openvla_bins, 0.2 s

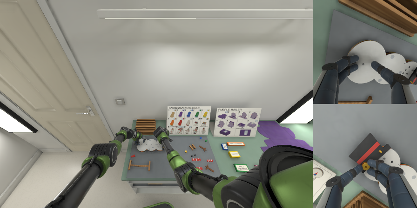R 70 347 1006, -1 74 67, -68 49 -55, 9, tips 0 -13 145, 12 14 146, -12 12 146. L -141 356 1001, 20 68 70, 95 -31 3, 28, tips 0 23 145, 12 -22 147, -12 -22 147. Base. Camera 1849, 0 -73 -68

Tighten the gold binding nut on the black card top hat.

128 128 128 129 195 189 0 128 129 127 128 127 128 128 127 128 128 128 128 128 128 128 65 128 128 128 128 128 128 128 128 128 128 128 128
